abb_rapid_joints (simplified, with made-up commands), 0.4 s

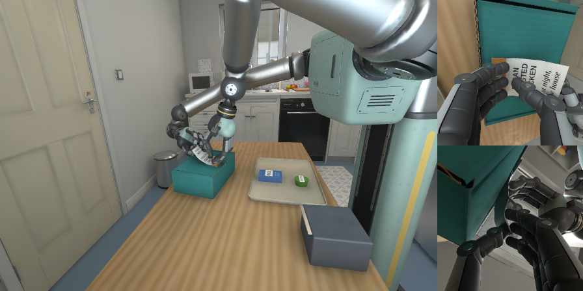R joints 79 17 -112 46 -45 96 -19, 542 -18 120, -57 82 -7, -54 -31 78, 0, tips 0 -8 144, 23 1 145, 0 7 147, -23 -1 145. L joints 114 16 -117 120 -59 -7 -9, 484 23 102, 29 -10 -95, 90 -31 31, 4, tips 0 11 145, 23 -10 147, 0 -10 146, -23 -10 146. Torso joints 576. Base. Camera 425 684 359, 6 -95 -32, -100 -5 -4
T_ROB_R: MoveAbsJ [79.5,16.7,-112.1,45.6,-45.0,95.6,-19.2], v10, fine, tool0;
T_ROB_R: g_MoveTo 0.0;
T_ROB_R: Set_thumb [0.0,-8.2,144.3];
T_ROB_R: Set_index [23.0,0.5,145.4];
T_ROB_R: Set_middle [0.0,6.5,146.7];
T_ROB_R: Set_ring [-23.0,-1.2,144.5];
T_ROB_L: MoveAbsJ [114.4,16.4,-117.2,119.7,-58.6,-7.3,-8.7], v10, fine, tool0;
T_ROB_L: g_MoveTo 3.6;
T_ROB_L: Set_thumb [0.0,11.3,144.8];
T_ROB_L: Set_index [23.0,-10.2,146.7];
T_ROB_L: Set_middle [0.0,-10.0,146.3];
T_ROB_L: Set_ring [-23.0,-10.1,146.2];
Set_torso [575.5];
Set_base [0.0,0.0,0.0];

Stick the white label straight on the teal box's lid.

T_ROB_R: MoveAbsJ [79.4,16.8,-112.0,46.0,-45.2,95.4,-19.3], v10, fine, tool0;
T_ROB_R: Set_thumb [0.0,-10.3,144.6];
T_ROB_R: Set_index [23.0,2.9,145.6];
T_ROB_R: Set_middle [0.0,7.5,146.7];
T_ROB_R: Set_ring [-23.0,0.3,144.6];
T_ROB_L: MoveAbsJ [112.7,15.9,-118.1,118.9,-57.9,-8.9,-9.3], v30, fine, tool0;
T_ROB_L: g_MoveTo 3.4;
T_ROB_L: Set_thumb [0.0,11.1,144.8];
T_ROB_L: Set_index [23.0,-10.5,146.7];
T_ROB_L: Set_middle [0.0,-9.9,146.8];
T_ROB_L: Set_ring [-23.0,-10.0,146.2];
Set_base [0.0,-0.1,0.0];
